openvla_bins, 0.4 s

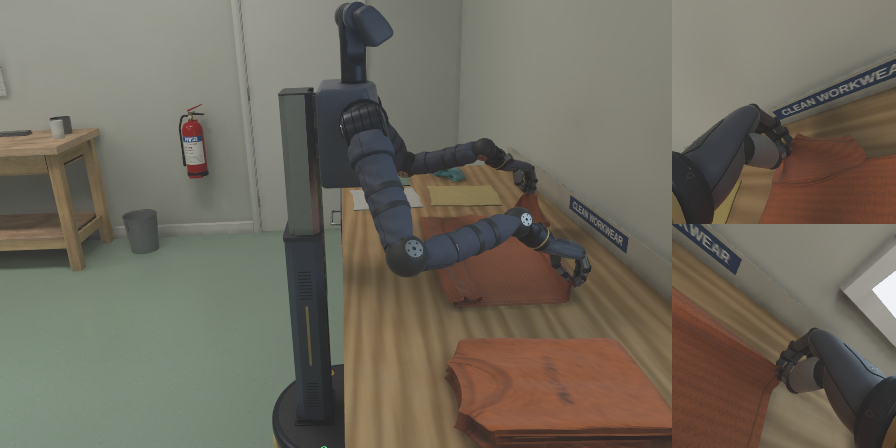R 593 137 1387, 30 90 33, 96 -27 -11, 0, tips 16 43 122, 21 58 125, 4 56 124, -12 53 122, -28 55 109. L 639 -107 1829, 34 88 33, -90 41 -17, 0, tips 16 -44 122, 22 -57 125, 4 -53 124, -12 -51 122, -28 -53 109. Base. Camera 1490, -4 -94 -34

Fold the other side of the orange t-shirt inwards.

109 121 126 127 134 111 0 128 128 128 128 128 128 128 128 128 128 128 128 128 128 128 85 106 121 128 134 111 0 128 128 128 128 128 128 128 128 128 128 128 128 128 128 128 128 128 128
